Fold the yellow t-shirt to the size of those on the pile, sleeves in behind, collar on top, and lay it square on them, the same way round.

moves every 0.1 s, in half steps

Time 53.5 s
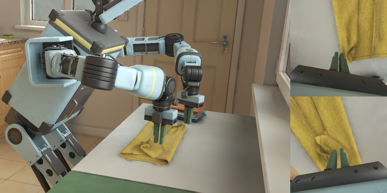C514 R523620571500600500591500458011e472546516 L555618630500600500421499561005e539541703

R498528502500500500496 L498530504500508500500
R498522502 L496520506
R492516502 L490518512500504500500
R482506503 L483506517
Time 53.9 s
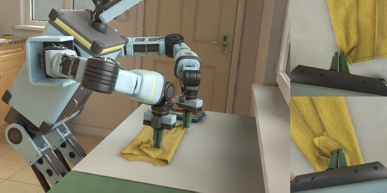C514 R522624572500600500591500458005e473548516 L554622632500600500424500564005e539542703

R472504505 L475504523
R468502507 L473504523
R468500507 L475506521
R470500505 L477506521
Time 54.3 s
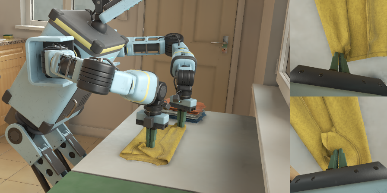C514 R515624573500600500591500458005e470549514 L548623637500600500424500564005e539541709

R470500503 L475506521
R470500503 L475504521500498500497
R472500503 L475502523
R470500503e488494492 L475502523500496500507
